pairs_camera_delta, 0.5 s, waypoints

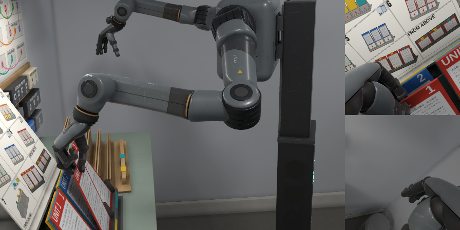R -283 -275 2151, 4 96 28, -75 -16 64, 96, tips 17 -13 122, 29 106 123, 6 107 125, -18 107 121. L -243 136 1253, 24 92 32, 96 -27 6, 0, tips 16 -40 123, 24 -52 125, 6 -53 124, -14 -43 56. Base. Camera 689, -4 -96 -28

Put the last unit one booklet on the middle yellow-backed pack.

R: position x=+0 y=+0 z=+0 | L: position x=+3 y=-4 z=-1 grip=+1 thumb thumb_x=+0 thumb_y=+3 thumb_z=+0 index index_x=+0 index_y=-3 index_z=+0 middle middle_x=+0 middle_y=-3 middle_z=+0 ring ring_x=+0 ring_y=+0 ring_z=+0 | base forward=+0 left=+0 turn_left=+0.0
